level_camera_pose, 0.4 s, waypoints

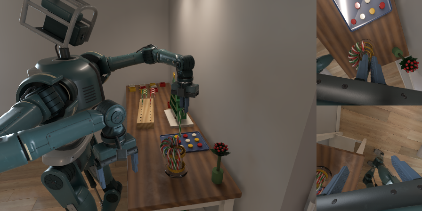R -129 438 483, 0 100 0, -80 0 -60, 96. L 107 389 835, 1 100 0, 86 -1 -51, 8. Base. Camera 679, -1 40 92, 100 3 0
R468610371500600500420500440096 L527597459501600500586499449008 B500500500

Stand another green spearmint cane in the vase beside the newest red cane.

R468610371501600500420500440096 L527619459501600500586499449006
